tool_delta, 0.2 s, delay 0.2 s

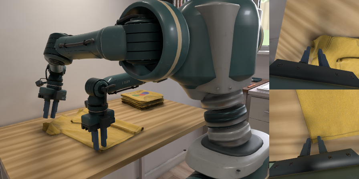R -131 363 683, -1 100 -1, 67 1 74, 23. L -382 320 877, -18 95 -26, 51 31 80, 26. Base. Camera 1186, -1 23 97, 100 2 0

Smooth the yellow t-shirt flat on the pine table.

R500500500 L505481505477499496500
